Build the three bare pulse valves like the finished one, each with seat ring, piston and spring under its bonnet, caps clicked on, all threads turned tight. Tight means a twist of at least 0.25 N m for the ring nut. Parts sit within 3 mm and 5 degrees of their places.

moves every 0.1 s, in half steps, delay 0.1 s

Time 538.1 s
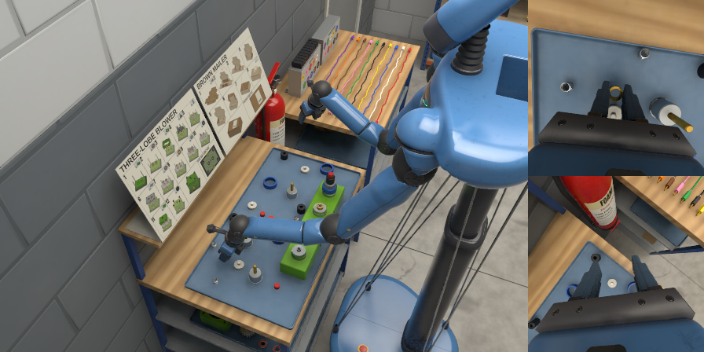C545 R541836665484591539592500540055e613812600 L462878522470594516547500588025e556809494

L590466493502504499500
L593468494502506499500
L594470495500508500500
L594470495499508498500
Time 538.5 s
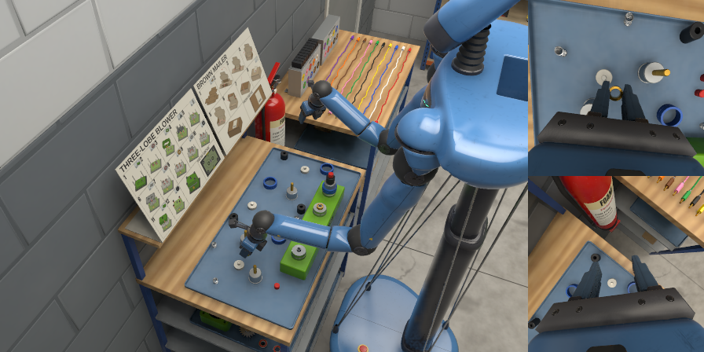C545 R542836665483591539592500540055e613812600 L485870521470594518551500586025e577816489

L594470495499508498500
L594470495500508500500
L593470494500508500500
L595468493502510499500
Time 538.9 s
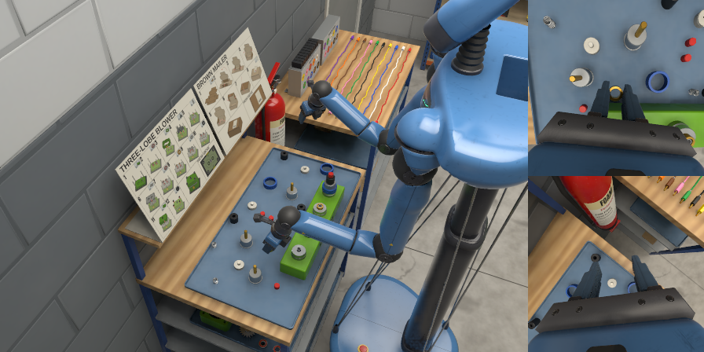C545 R542836665483591539592500540055e613812600 L503863520471594519556501583025e596818484

L589472494502510499500
L578478497499510498500
L562488498499508498500
L544500496500506500500
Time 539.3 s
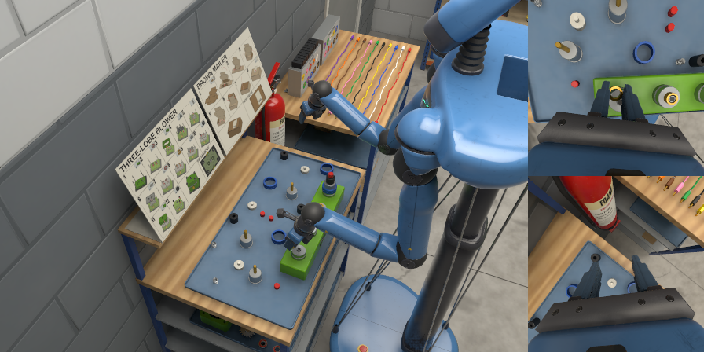C545 R542836665483591539592500540055e613812600 L521858520473594521561500579025e610816478

L525508497502504499500
L510510500
L503508501
hold
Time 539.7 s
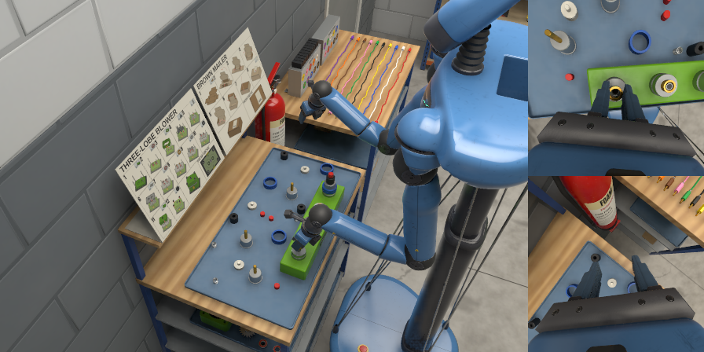C545 R542836665483591539592500540055e613812600 L524860519474594522563499578025e613815476

hold
hold
L500508500
L500514500498500501500
L500514500
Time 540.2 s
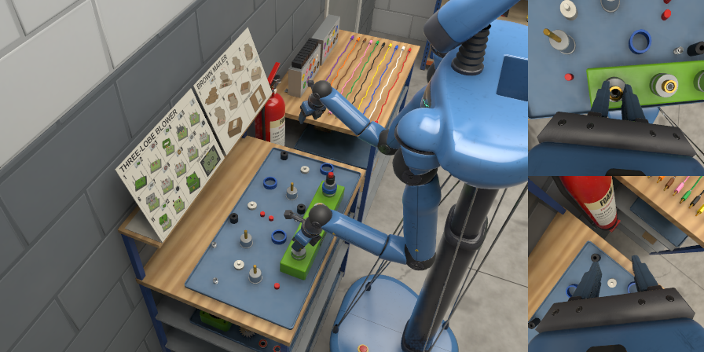C545 R542836665483591539592500540055e613812600 L524862519473594521563500578025e613815476

L500514500
L500512500
L502510499
L500506500
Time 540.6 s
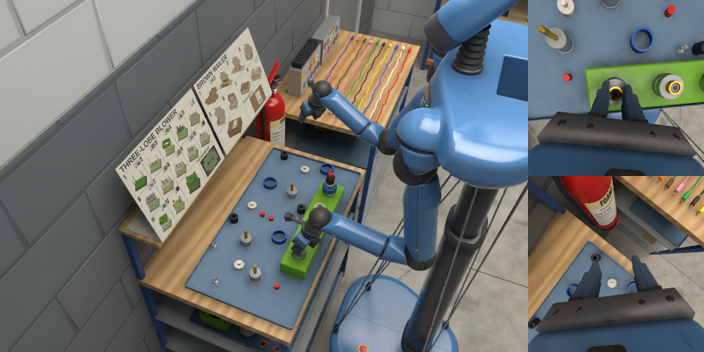C545 R542836665483591539592500540055e613812600 L524865519473594521563500578025e614815476

hold
L500500500
hold
hold
L500500500500500500530
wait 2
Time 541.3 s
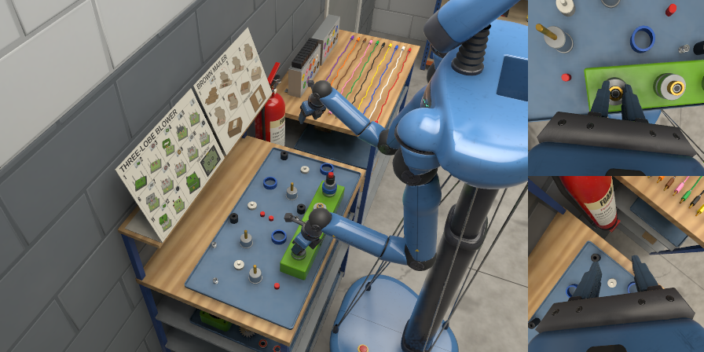C545 R542836665483591539592500540055e613812600 L524865520473594521563500578025e614815476

hold
hold
hold
L497492499
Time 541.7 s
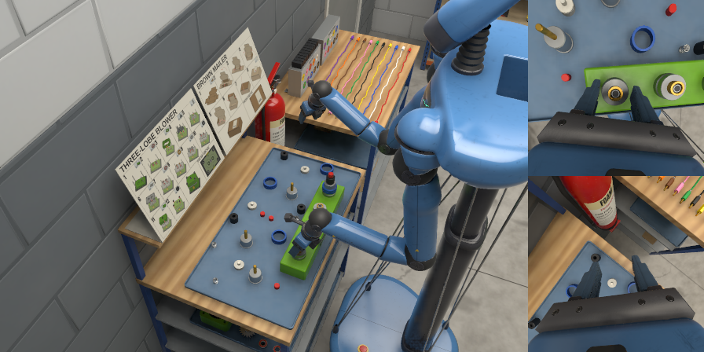C545 R542836665483591539592500540055e613812600 L524865520473594521563500578055e613815476

L492476498500498500500
L472472498499496498500
L443484498499492498500
L418500498498488497500
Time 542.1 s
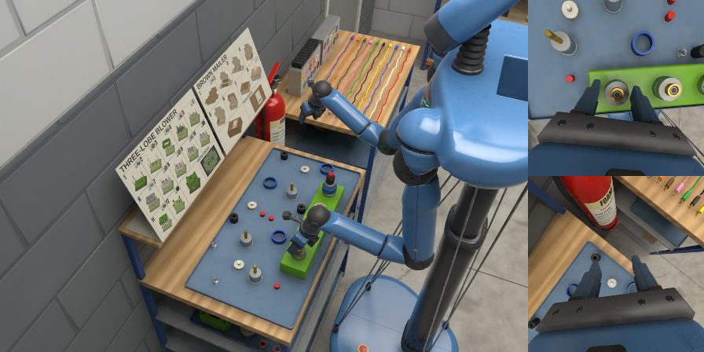C545 R542836665483591539592500540055e613812600 L520861519473594520561500579055e607817479

L404510498495486493500
L396514497495486493500
L396516497495488493500
L397518496497490495500
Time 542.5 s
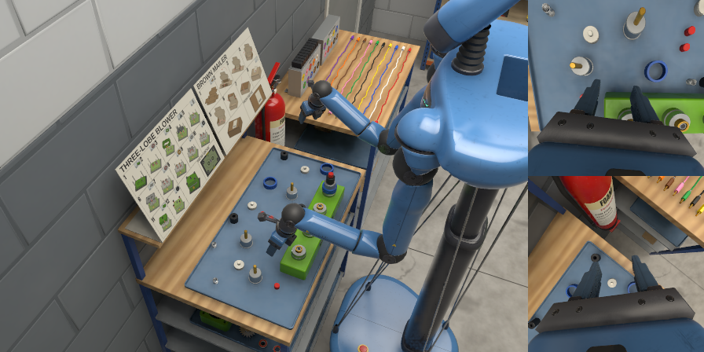C545 R542836665483591539592500540055e613812600 L498863518476596515552500585055e585817487

L400522496497490495500
L408528498498492497500
L424536499499494498500
L448540499498496501500
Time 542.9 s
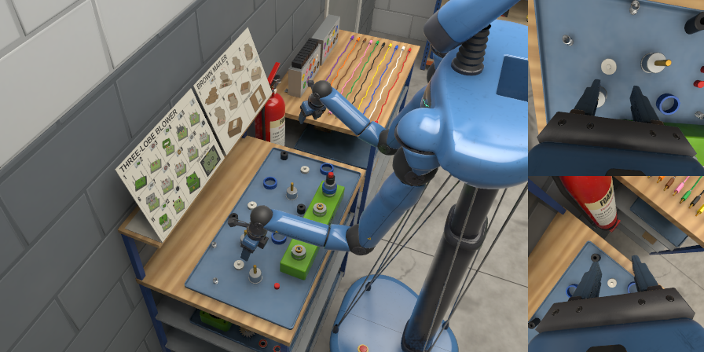C545 R542836665483591539592500540055e613812600 L476869518479597512547499588055e564812492

L471538501
L490530500
L499518498
L502508499
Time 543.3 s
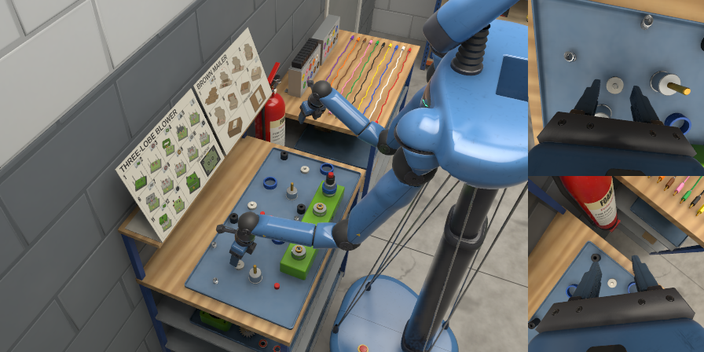C545 R542836665483591539592500540055e613812600 L470877517478597511546500589055e560811492

L501502502
L501502502
hold
hold
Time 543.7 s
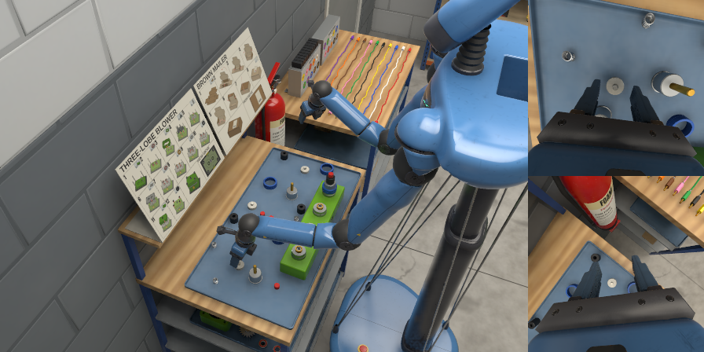C545 R542836665483591539592500540055e613812600 L470878518478597511546500589055e561811492

L502518499
L502536499
L500540500
L498534501
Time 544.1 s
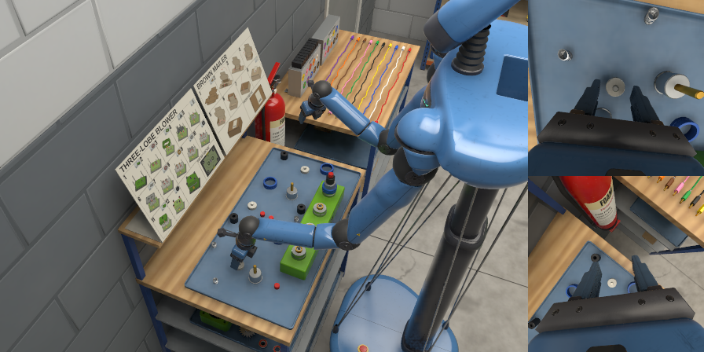C545 R542836665483591539592500540055e613812600 L471883518478597511546500589055e559810493

L500522500
L500512500
L500504500500498500500
hold
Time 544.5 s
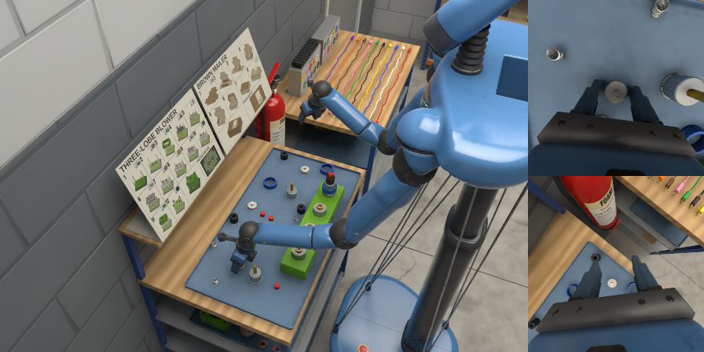C545 R542836665483591539592500540055e613812600 L470888518478597511545500589055e558810493

hold
hold
L502500499500500500476
hold
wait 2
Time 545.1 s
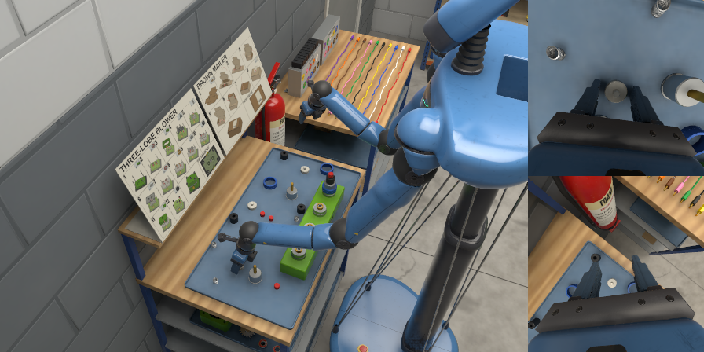C545 R542836665483591539592500540055e613812600 L471887518478597511545500589039e559810493

hold
hold
L500496500
L500482500
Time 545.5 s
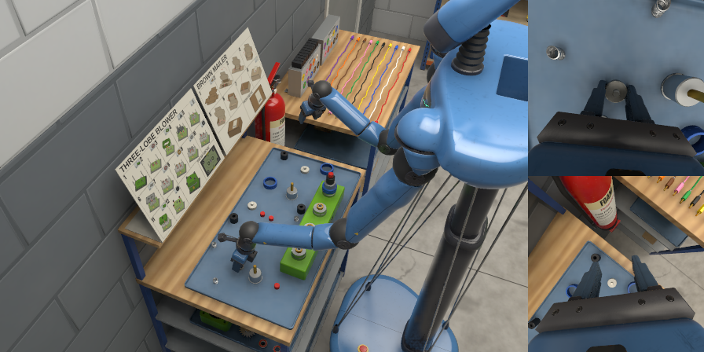C545 R542836665483591539592500540055e613812600 L471887518478597511545500589037e559810493

L503466501
L513448501500502500500
L524434500
L546432500502504499500
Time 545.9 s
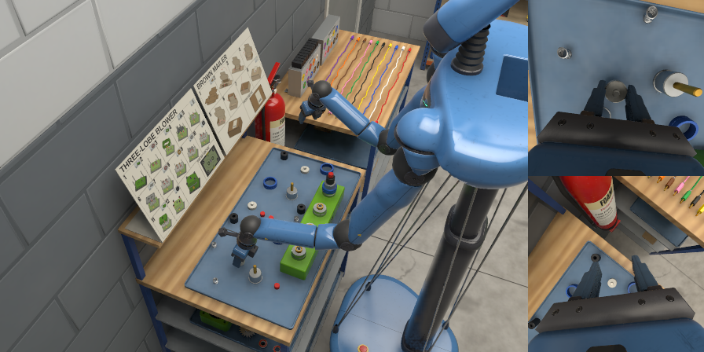C545 R541836665483591539592500540055e613812600 L473876518478597511546500589037e564812492

L566434500501506497500
L580446500499506498500
L590458501500508500500
L596470502500510500500
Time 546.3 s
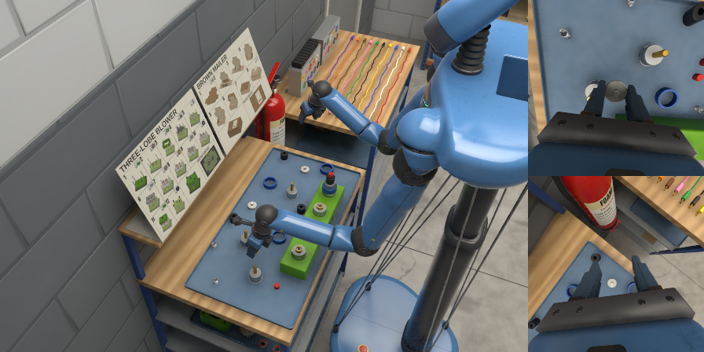C545 R542836665483591539592500540055e613812600 L493863518478597512551500586037e579816489

L598476500501510497500
L599480502501510497500
L596482502500512500500
L588486500500512500500
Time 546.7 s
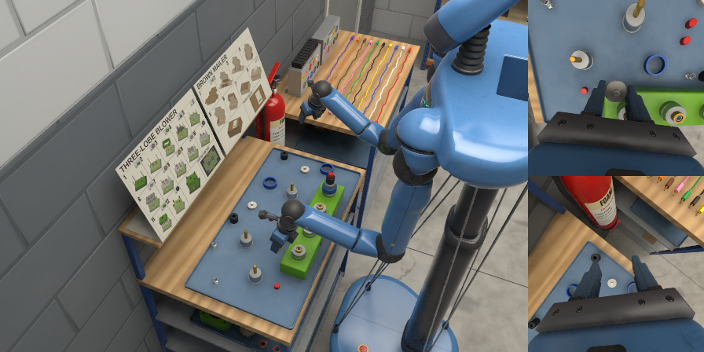C545 R542836665483591539592500540055e613812600 L512859518480597514557500582037e597818483

L574492502501512497500
L554502501501510497500
L534510500500506500500
L517512500
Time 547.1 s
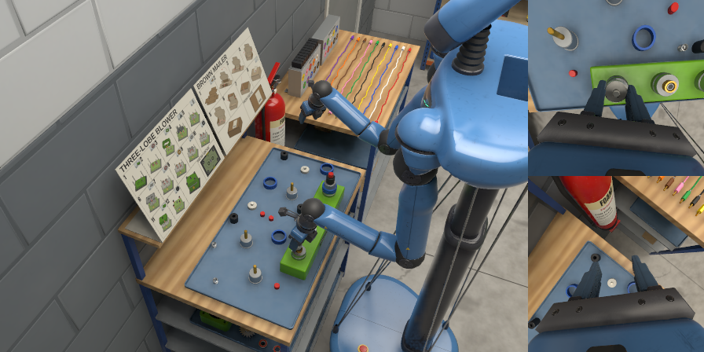C545 R542836665483591539592500540055e613812600 L525859519481597515563500578037e607816478

L506510501
hold
L500502500
hold
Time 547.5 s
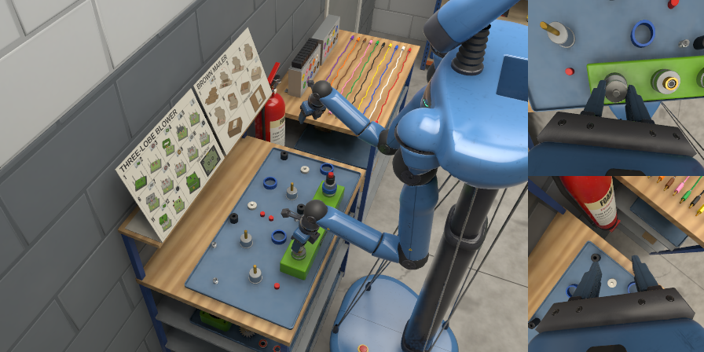C545 R542836665483591539592500540055e613812600 L525860519481597515563500578037e608816478

hold
L500506500
L500514500
L500516500
L502512499
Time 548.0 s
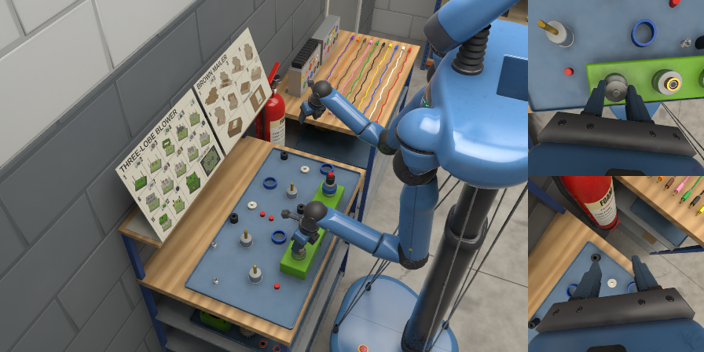C545 R542836665483591539592500540055e613812600 L525862519481597515563500578037e609816478

L502510499
L500510500
L500506500
L500502500
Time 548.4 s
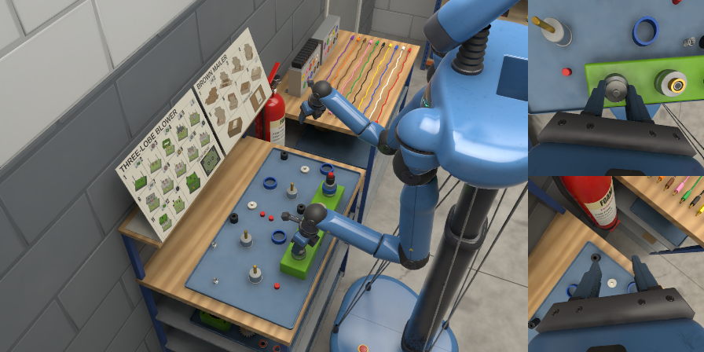C545 R542836665483591539592500540055e613812600 L525865519481597515563500578037e609816478

hold
hold
L500500500500500500518
hold
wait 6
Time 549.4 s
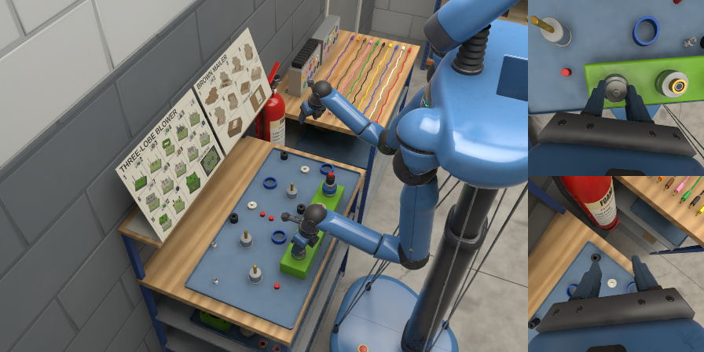C545 R542836665483591539592500540055e613812600 L525865519481597515563500578042e609816478

hold
hold
L500496500
L498484504
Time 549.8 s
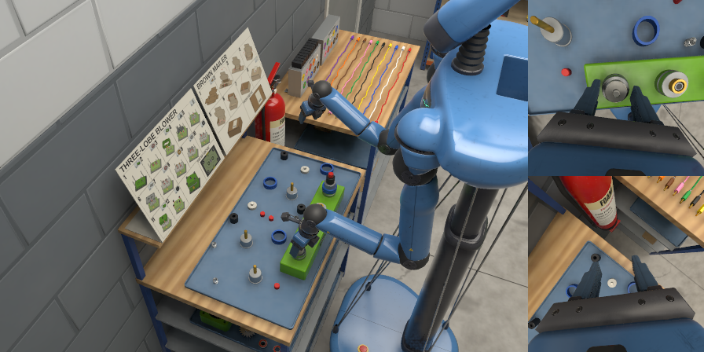C545 R542836665483591539592500540055e613812600 L525865519481597515563500578055e609816478

L489472512500502500500
L470476533502506503500
L451488556505508507500
L438500572510508510500
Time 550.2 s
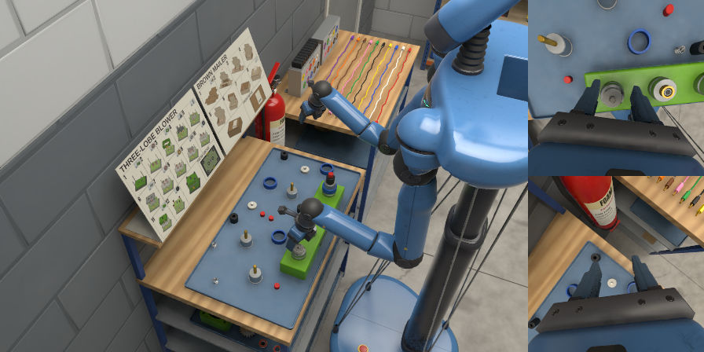C545 R542836665483591539592500540055e613812600 L517860528478596519566500575055e601817481

L431508582512508514500
L427512585512506514500
L428512586513506515500
L434514587513506515500
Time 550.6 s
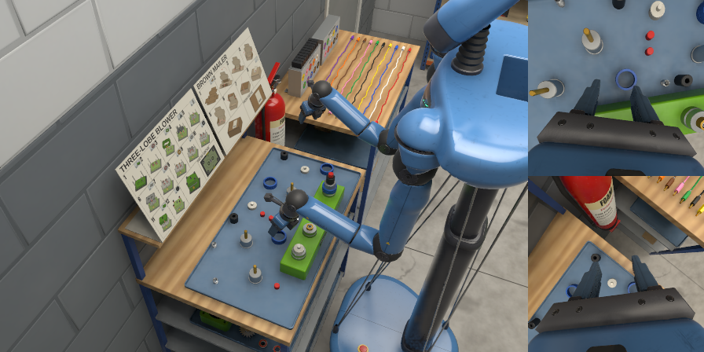C545 R542836665483591539592500540055e613812600 L503863545471592527569501572055e588817488

L438518589514506513500
L443520593514506513500
L448522597512506511500
L455526597511506509500
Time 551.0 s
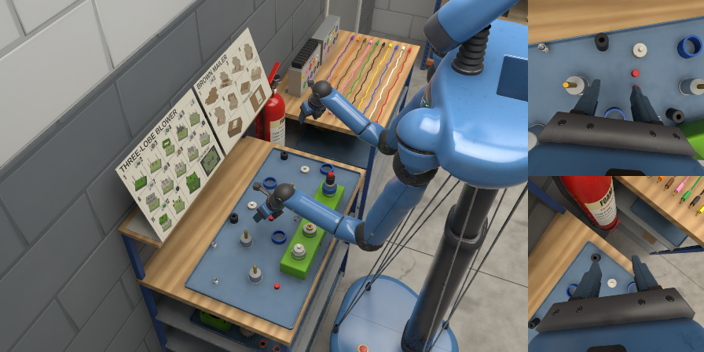C545 R542836665483591539592500540055e613812600 L490868565464586537573501569055e576815497

L462528597510508508500
L473528587506508505500
L480524573504506502500
L487518555504504502500
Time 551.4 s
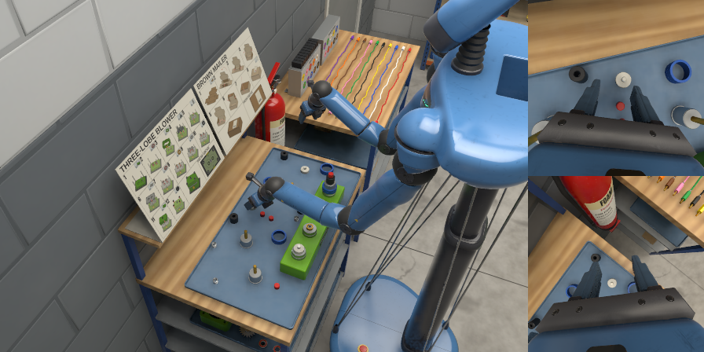C545 R542836665483591539592500540055e613812600 L483874585464583543576500565055e564809509

L491514540503504501500
L497510524
L498504511
L499502503
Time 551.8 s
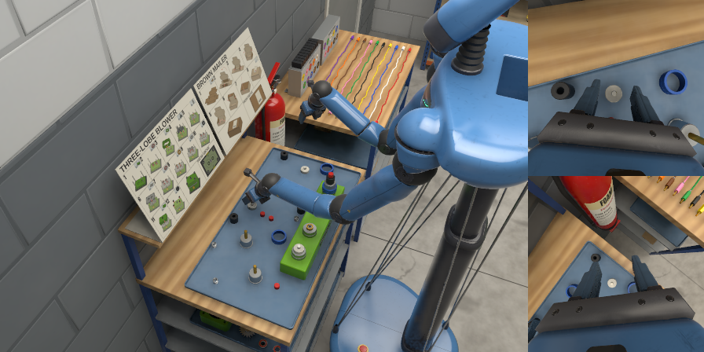C545 R542836665483591539592500540055e613812600 L481876591464582544577500563055e560805514

hold
hold
L500518500
L500538500
L498540501
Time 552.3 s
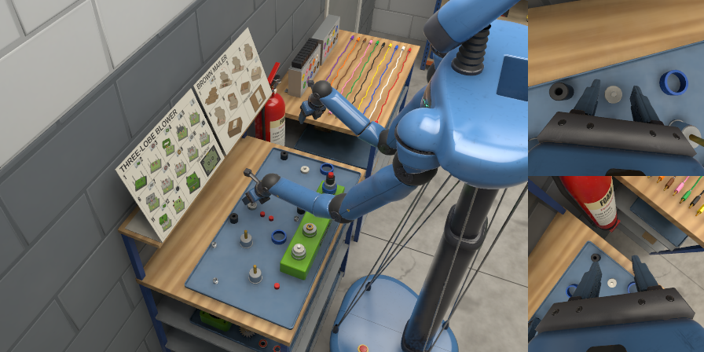C545 R542836665483591539592500540055e613812600 L481879591464582544577499563055e558804516

L500534500
L500524500
L502514499
hold
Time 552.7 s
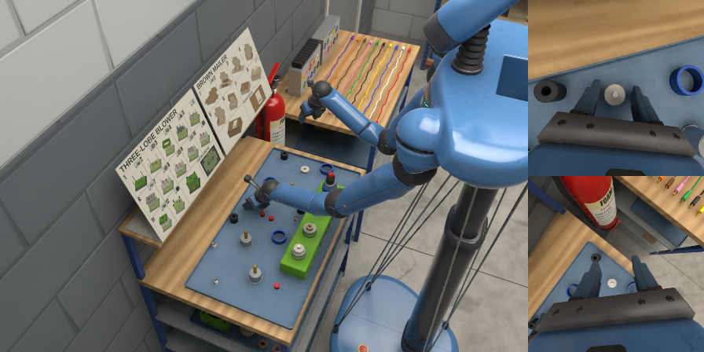C545 R542836665483591539592500540055e613812600 L481886591464582544577500563055e556802518

hold
L500500500501500502476
hold
hold
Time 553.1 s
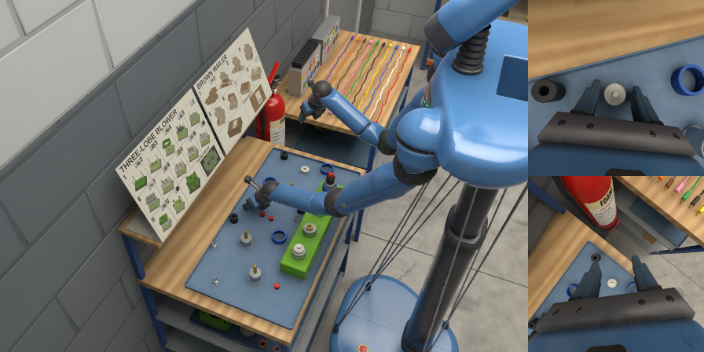C545 R542836665483591539592500540055e613812600 L481886591464582545577500563055e556802518

hold
hold
hold
L502496499
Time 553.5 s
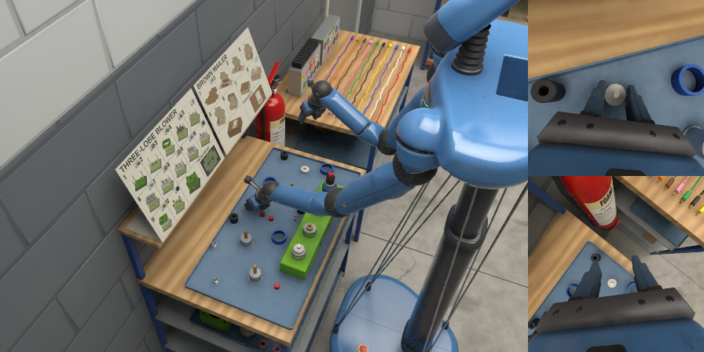C545 R542836665483591539592500540055e613812600 L481886591464582545577500563037e556802518

L502482499500500500493
L505464497500500500504
L517452486500502500500
L533446470
